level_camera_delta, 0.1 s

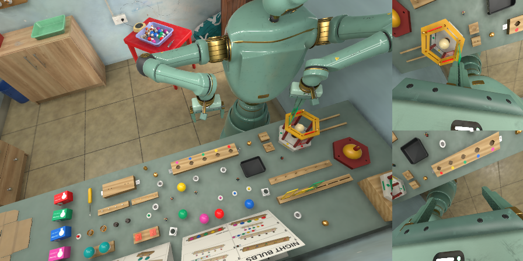R -31 733 495, 0 100 1, -99 0 -11, 110. L 368 763 547, 0 100 0, -97 0 25, 2. Base. Camera 1042, -10 86 50, 99 11 0

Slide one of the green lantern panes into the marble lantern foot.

R500500500 L500517500500500500498 B500500500
